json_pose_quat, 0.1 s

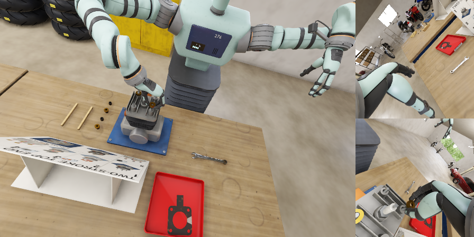R 517 -166 243, 0 0 -100, 0 100 0, 15, tips 13 26 104, 20 54 105, 5 52 106. L 391 329 397, 0 0 -100, -100 0 0, 81, tips 13 10 103, 18 -89 104, 3 -90 105. Base. Camera 871 -115 665, -60 8 -79, -14 97 20
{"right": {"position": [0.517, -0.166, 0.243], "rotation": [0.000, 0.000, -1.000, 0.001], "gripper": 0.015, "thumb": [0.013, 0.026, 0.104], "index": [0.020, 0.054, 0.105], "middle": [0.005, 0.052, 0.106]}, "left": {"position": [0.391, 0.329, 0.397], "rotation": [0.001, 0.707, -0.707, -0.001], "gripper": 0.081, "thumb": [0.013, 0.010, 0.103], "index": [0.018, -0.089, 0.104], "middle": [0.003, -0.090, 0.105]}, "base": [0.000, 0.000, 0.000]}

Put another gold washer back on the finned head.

{"right": {"position": [0.517, -0.167, 0.237], "rotation": [-0.001, 0.000, -1.000, 0.000], "gripper": 0.000, "thumb": [0.014, 0.033, 0.103], "index": [0.019, 0.050, 0.104], "middle": [0.005, 0.048, 0.104]}}
